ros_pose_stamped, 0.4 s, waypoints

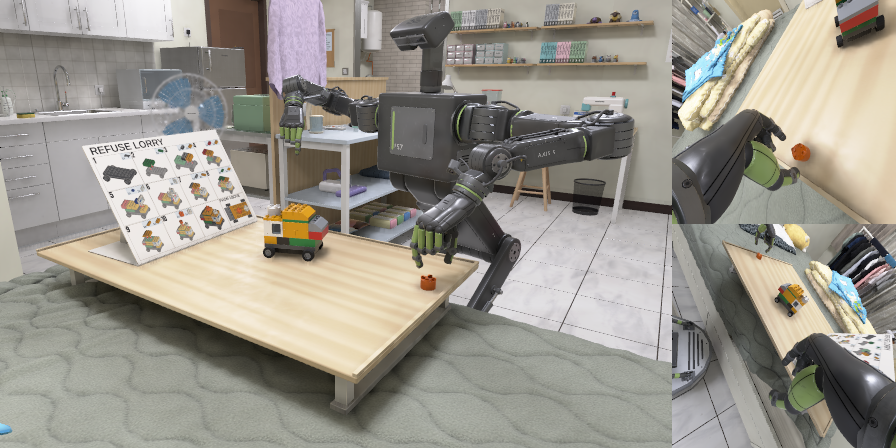R 264 -331 303, 1 0 -100, 66 76 0, 27, tips 15 18 124, 15 76 125, 7 43 74, -10 40 66, -21 39 60. L 455 370 175, -1 1 -100, -92 39 1, 31, tips 15 -15 124, 15 -78 126, 6 -44 75, -10 -40 66, -22 -39 59. Base. Camera 1209 923 529, -63 -72 -29, -75 66 0
right_pose: {position: {x: 0.2637, y: -0.3307, z: 0.3026}, orientation: {x: 0.350, y: 0.937, z: -0.001, w: 0.004}}
right_gripper: {position: 0.0269}
right_thumb: {thumb_x: 0.0150, thumb_y: 0.0177, thumb_z: 0.1238}
right_index: {index_x: 0.0147, index_y: 0.0761, index_z: 0.1253}
right_middle: {middle_x: 0.0066, middle_y: 0.0431, middle_z: 0.0740}
right_ring: {ring_x: -0.0098, ring_y: 0.0404, ring_z: 0.0658}
right_little: {little_x: -0.0214, little_y: 0.0389, little_z: 0.0598}
left_pose: {position: {x: 0.4552, y: 0.3701, z: 0.1751}, orientation: {x: -0.550, y: 0.835, z: 0.006, w: 0.001}}
left_gripper: {position: 0.0308}
left_thumb: {thumb_x: 0.0149, thumb_y: -0.0151, thumb_z: 0.1244}
left_index: {index_x: 0.0151, index_y: -0.0780, index_z: 0.1256}
left_middle: {middle_x: 0.0064, middle_y: -0.0437, middle_z: 0.0746}
left_ring: {ring_x: -0.0099, ring_y: -0.0402, ring_z: 0.0660}
left_little: {little_x: -0.0217, little_y: -0.0394, little_z: 0.0592}
base: {forward: 0.0000, left: 0.0000, turn_left: 0.000}

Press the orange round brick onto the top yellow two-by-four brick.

right_pose: {position: {x: 0.2345, y: -0.3591, z: 0.2820}, orientation: {x: 0.341, y: 0.940, z: -0.003, w: -0.002}}
right_gripper: {position: 0.0270}
right_thumb: {thumb_x: 0.0143, thumb_y: 0.0173, thumb_z: 0.1238}
right_index: {index_x: 0.0148, index_y: 0.0766, index_z: 0.1255}
right_middle: {middle_x: 0.0066, middle_y: 0.0430, middle_z: 0.0735}
right_ring: {ring_x: -0.0099, ring_y: 0.0406, ring_z: 0.0654}
right_little: {little_x: -0.0212, little_y: 0.0389, little_z: 0.0598}
left_pose: {position: {x: 0.4548, y: 0.3700, z: 0.1747}, orientation: {x: -0.550, y: 0.835, z: 0.007, w: 0.001}}
left_gripper: {position: 0.0305}
left_thumb: {thumb_x: 0.0149, thumb_y: -0.0150, thumb_z: 0.1244}
left_middle: {middle_x: 0.0064, middle_y: -0.0436, middle_z: 0.0746}
left_ring: {ring_x: -0.0099, ring_y: -0.0402, ring_z: 0.0661}
left_little: {little_x: -0.0212, little_y: -0.0392, little_z: 0.0583}
